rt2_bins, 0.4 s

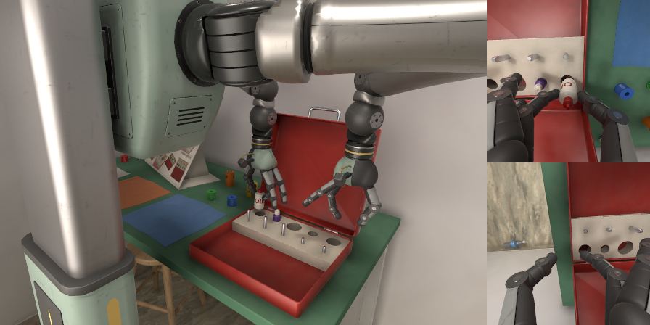R 355 -337 145, 0 0 -100, -1 100 0, 36, tips 0 -28 145, 23 102 129, 0 26 147, -23 102 129. L 396 -49 105, 0 0 -100, 11 99 0, 25, tips 0 22 144, 23 -78 145, 0 -21 146, -23 -78 145. Base. Camera -303 -532 481, 75 58 -31, 62 -78 2

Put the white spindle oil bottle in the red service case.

0 128 128 128 128 128 128 182 128 128 128 128 128 128 128 128 128 128 128 128 130 126 118 128 128 128 235 128 128 128 128 128 128 128 128 128 128 128 128 128 128 128
